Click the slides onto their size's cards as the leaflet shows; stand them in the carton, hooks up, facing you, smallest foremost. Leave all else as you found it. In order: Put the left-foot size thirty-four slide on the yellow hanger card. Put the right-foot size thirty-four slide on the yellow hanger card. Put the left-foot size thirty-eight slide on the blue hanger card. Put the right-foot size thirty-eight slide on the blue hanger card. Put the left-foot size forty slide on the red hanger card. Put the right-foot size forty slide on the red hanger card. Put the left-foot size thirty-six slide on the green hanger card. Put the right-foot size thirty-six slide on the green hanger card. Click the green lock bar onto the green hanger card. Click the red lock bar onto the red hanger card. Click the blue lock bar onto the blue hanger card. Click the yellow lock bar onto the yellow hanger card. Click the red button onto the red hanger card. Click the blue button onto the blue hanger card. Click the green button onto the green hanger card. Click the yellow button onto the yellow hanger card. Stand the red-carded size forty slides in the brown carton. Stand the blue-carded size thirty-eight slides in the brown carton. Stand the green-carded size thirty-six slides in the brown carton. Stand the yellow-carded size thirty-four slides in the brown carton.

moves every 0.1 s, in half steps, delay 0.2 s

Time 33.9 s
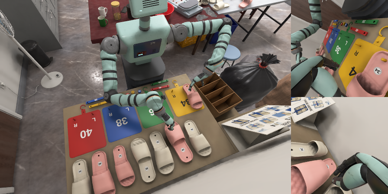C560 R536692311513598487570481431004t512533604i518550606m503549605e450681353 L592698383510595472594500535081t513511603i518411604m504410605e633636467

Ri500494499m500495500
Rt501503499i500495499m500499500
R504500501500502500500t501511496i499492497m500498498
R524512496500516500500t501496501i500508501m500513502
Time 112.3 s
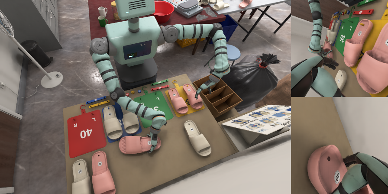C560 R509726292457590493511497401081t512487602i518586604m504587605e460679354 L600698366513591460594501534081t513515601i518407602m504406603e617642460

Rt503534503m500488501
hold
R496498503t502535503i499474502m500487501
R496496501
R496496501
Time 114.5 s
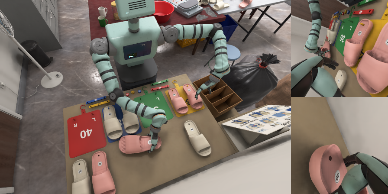C560 R509717292457590492511497401081t513488603i518586604m504587605e458678353 L601698366513591460594501534081t513515601i518407602m504406603e617642460

R449444521500474502500
R436474526500468502500
R428490529498464502500
R428496529500464502500e392514501
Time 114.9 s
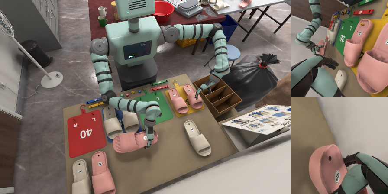C560 R501703295459590486526496404081t513488603i518586604m504587605e447680350 L601698366513591460594501534081t513515601i518407602m504406603e617642460

R430498531501466504500e395502505
R430498531501466504500
R430500529502464502500
R428500529502464502500
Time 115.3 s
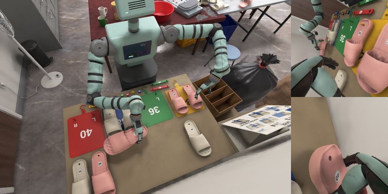C560 R486703301464589474552496414081t513488603i518586604m504587605e424684350 L600698366513591460594501534081t513515601i518407602m504406603e617642460

R428498529500464502500
R428498529500466502500
R430500529500466502500
R430498529500464502500
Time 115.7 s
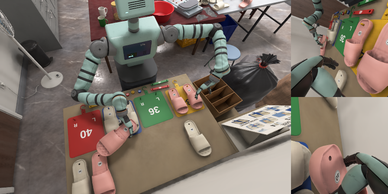C560 R471703307471589465573496432081t512488603i518586604m504587605e400681356 L600698366513591460594501534081t513515601i518407602m504406603e617642460

R428498529502464502500
R428498527500464502500
R430498527500464500500
R430498529500464500500
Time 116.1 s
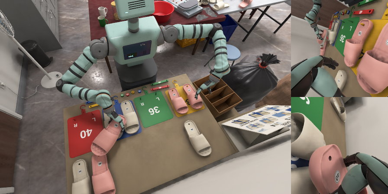C560 R457703312481589458589498454081t513488603i518586604m504587605e379672366 L600698366513591460594501534081t513515601i518407602m504406603e617642460

R430498529500464502500
R430498529500464502500
R428498527500464500500
R428498527500466500500e492392536
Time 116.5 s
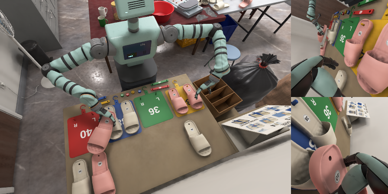C560 R442703319492589455598498481081t512488603i518586604m504587605e363654379 L600698366513591460594501534081t513515601i518407602m504406603e617642460

R429496523498468502500e493438538
R435496522498466502500e480506548
R431494525498466500500e472556558
R427498525498466500500e476566557
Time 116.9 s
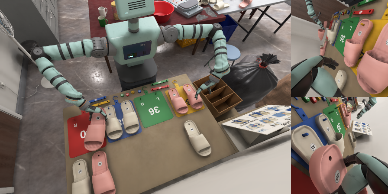C560 R428703324504589454600499507081t512488603i518586604m504587605e359634388 L600698366513591460594501534081t513515601i518407602m504406603e617642460

R439520523500470500500e488552533
R457546518500478502500e499544514
R477548508500490502500e502532502
R492540503e502522498
